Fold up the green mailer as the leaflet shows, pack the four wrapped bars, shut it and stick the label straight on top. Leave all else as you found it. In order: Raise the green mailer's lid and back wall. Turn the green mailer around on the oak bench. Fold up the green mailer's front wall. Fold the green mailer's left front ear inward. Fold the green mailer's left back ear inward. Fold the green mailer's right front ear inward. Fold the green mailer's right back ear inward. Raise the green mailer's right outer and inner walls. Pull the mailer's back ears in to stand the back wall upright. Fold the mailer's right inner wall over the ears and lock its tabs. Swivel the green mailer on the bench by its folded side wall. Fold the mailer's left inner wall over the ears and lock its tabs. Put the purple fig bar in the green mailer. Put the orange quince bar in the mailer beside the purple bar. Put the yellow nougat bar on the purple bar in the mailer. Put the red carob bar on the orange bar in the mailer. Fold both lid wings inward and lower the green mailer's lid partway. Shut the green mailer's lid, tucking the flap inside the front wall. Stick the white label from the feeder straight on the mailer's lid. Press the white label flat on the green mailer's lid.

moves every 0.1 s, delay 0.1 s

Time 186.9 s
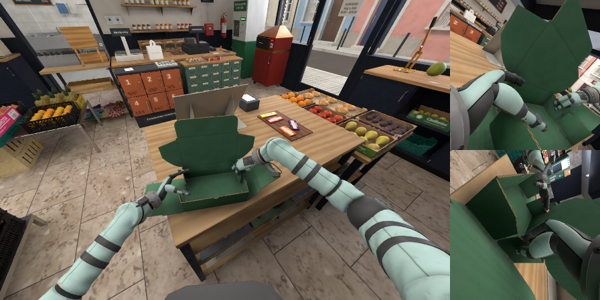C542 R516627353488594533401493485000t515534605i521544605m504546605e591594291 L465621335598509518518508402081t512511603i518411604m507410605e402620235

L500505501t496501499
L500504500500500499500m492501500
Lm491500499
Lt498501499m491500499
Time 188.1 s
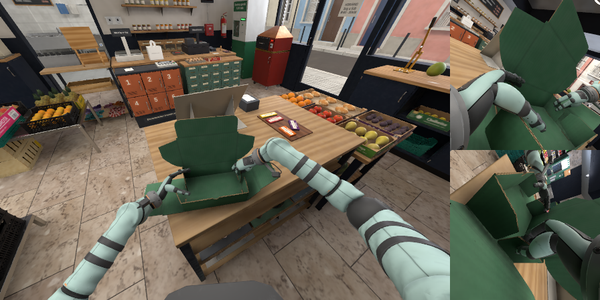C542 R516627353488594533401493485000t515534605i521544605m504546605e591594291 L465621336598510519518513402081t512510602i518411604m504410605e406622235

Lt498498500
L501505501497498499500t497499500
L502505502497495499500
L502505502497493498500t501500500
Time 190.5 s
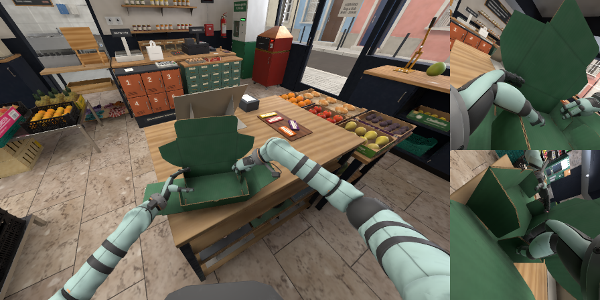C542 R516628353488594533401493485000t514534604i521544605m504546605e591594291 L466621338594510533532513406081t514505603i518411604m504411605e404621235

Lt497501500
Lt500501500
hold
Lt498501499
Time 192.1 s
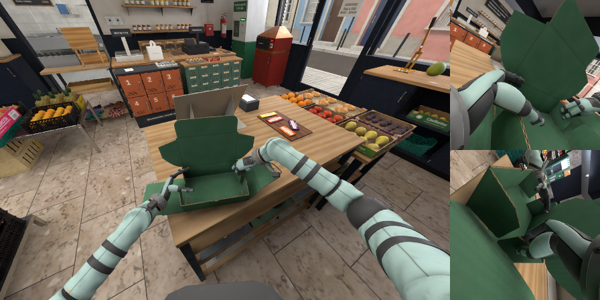C542 R516627353488594533401493485000t514534605i521544605m504546605e591594291 L466621338594510533532513406081t515504603i518411604m503411605e404622235

hold
hold
Lt496501499m489497498
Lt497501499
Lt499501499
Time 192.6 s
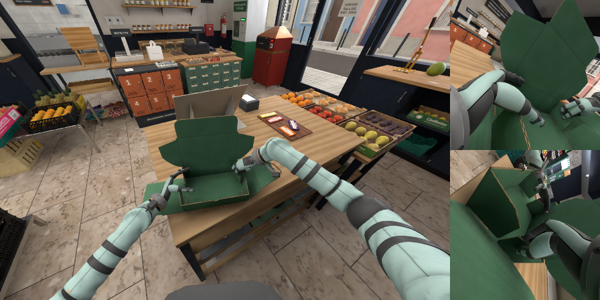C542 R516627353488594533401493485000t514534605i521544605m504546605e591594291 L466621338594510533532513406081t513505603i518411604m503410605e404622235

Lt497502499
Lt500502499
hold
Lt497501500
Lt497501500
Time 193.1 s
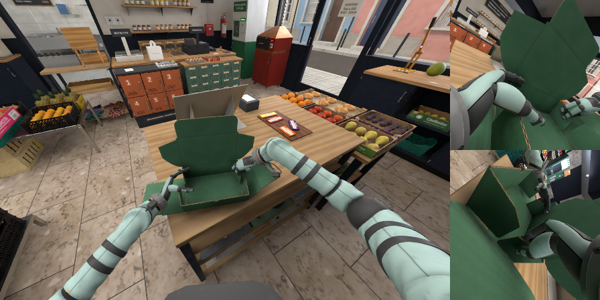C542 R516627353488594533401493485000t514534605i521544605m504546605e591594291 L466621338594510533532513406081t515504603i518411604m503411605e404621235

Lt495500500
Lt499501500
Lt496501499
Lt496502499
Lt496502499
hold
Lt497501499
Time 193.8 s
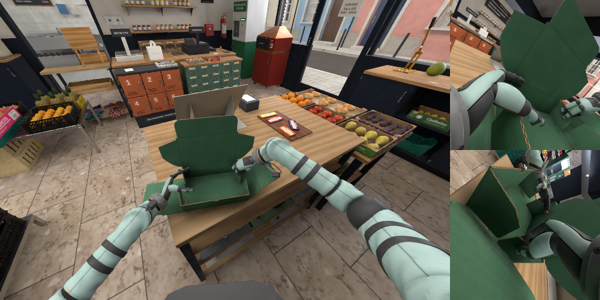C542 R516627353488594533401493485000t514534605i521544605m504546605e591594291 L466621338594510533532513406081t514504603i518411604m503411605e404621235

hold
Lt498502499
Lt496502500
Lt497502500
Lt499501500
Lt496501499
Rt507521491 Lt496502499
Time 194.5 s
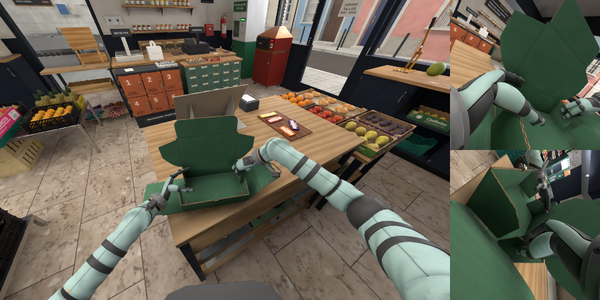C542 R516628353488594533401493485000t514534605i521544605m504546605e591594291 L466621338594511533532512406080t515504603i518411604m503411605e403621235

Lt495502499
Lt497502499m490496498
Lt496501499
hold
Lt500502500
Lt498502500
Lt497502500
Lt495501499
Lt495501499
hold
Lt498502499
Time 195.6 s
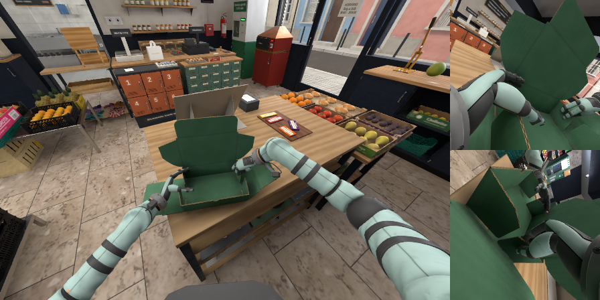C542 R516627353488594533401493485000t515534605i521544605m504546605e591594291 L466621338594510533532513406080t514504603i518411604m503410605e404621235

Lt497502499
hold
Lt500502500
Lt496502500
L500503499t497502500
L501495496t495501499
L502487492t498501499
L502484487t500502500m492498499
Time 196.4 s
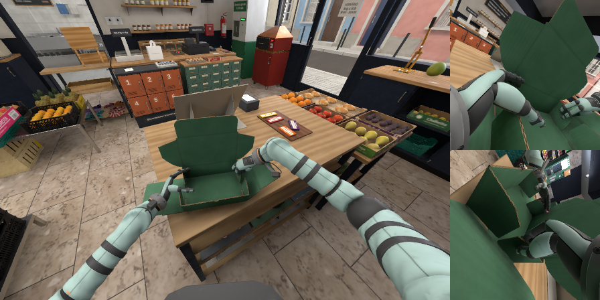C542 R516627353488594533401493485000t515534605i521544605m504545605e591594291 L467620337594511533532512406081t512506603i518411604m500409605e404622234

L503485483501500498500t502504501m499500500
L505488479505503501500t502504501m507502501
L506493478508505502500t500503500m509503501e462478502
L505501482507503501500t500501500m508503501e452468513
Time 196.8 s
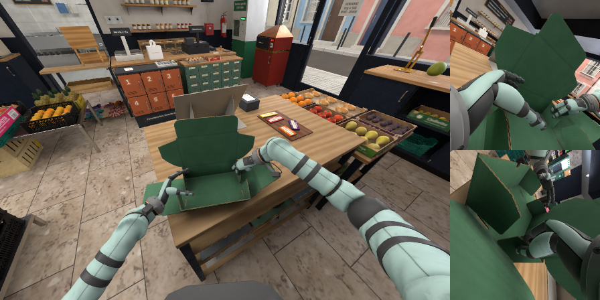C542 R516627353488594533401493485000t515534605i521544605m504545605e591594290 L468614329594509532531514406081t512509603i518411604m495407604e406623226

L502508489504501501500m504502501e459468519
L501510497503501501500e472474524
L500509503503501501500e482481524
L499505506e491489518
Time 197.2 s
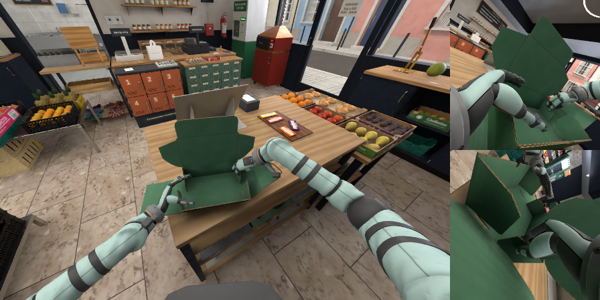C542 R516628353488594533401493485000t515534605i521544605m504545605e592594290 L470617325595509530528522406081t512510603i518411604m503410605e390612233

L499502508e497495512
L499501508e499496511
L499503509t498501500e500497512
L500505513499500499500e502497515
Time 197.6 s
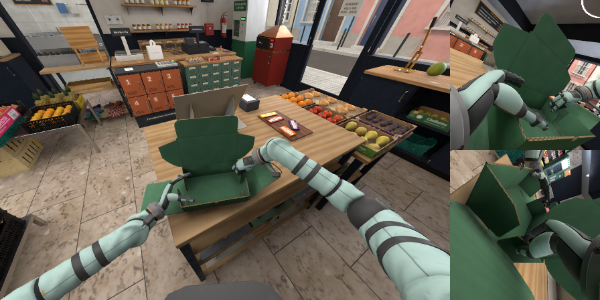C542 R516627353488594533401493485000t515534605i521544605m504545605e592594290 L469618328595509530527523407081t515510604i518411604m503410605e388608239

L500507515498499499500t497501499e503497517
L500508512t496501499e503497515
L500507509t495501499e502498511
L500508508500500500500
